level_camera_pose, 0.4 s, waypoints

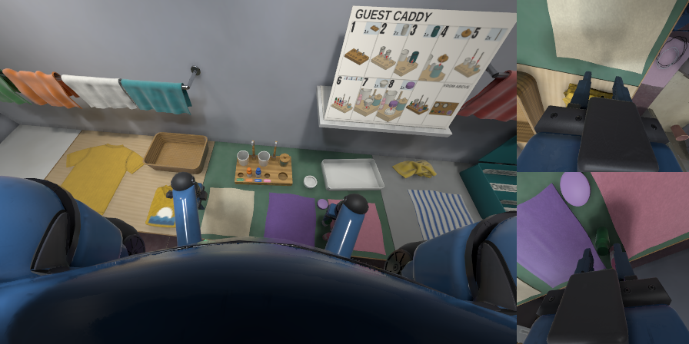R 330 793 177, 0 100 -1, 91 -1 -41, 39. L -263 775 252, 0 100 0, -7 0 -100, 41. Base. Camera 901, 0 88 47, 100 0 0
R582698294500600499591499459039 L434694313500600500493500400041 B500500500

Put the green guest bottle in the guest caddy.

R583702294500600499591500459036 L434693313 B501500500
